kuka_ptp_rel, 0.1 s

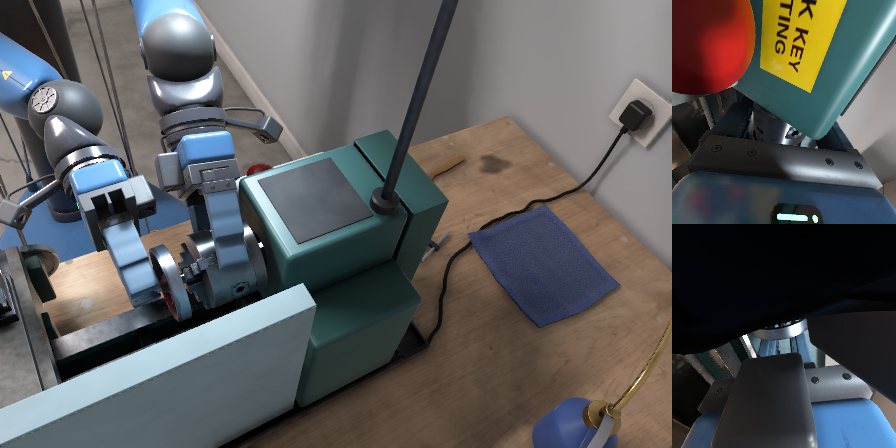R joints -25 22 69 -59 -26 -28, 744 -7 197, 98 2 -21, 21 0 98, 20. L joints -12 23 81 -3 -49 -81, 744 77 199, 82 -14 -56, 57 0 82, 81. Torso joints 819. Camera 1053 -46 682, -48 41 -78, 50 85 14

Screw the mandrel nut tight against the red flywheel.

R: PTP_REL {A1 0.22, A2 0.52, A3 1.39, A4 8.04, A5 -3.04, A6 -7.71}
R: GRIP(0.1)
L: PTP_REL {A1 -0.01, A2 0.02, A3 -0.05, A4 -0.01, A5 0.02, A6 0.01}
L: GRIP(71.8)
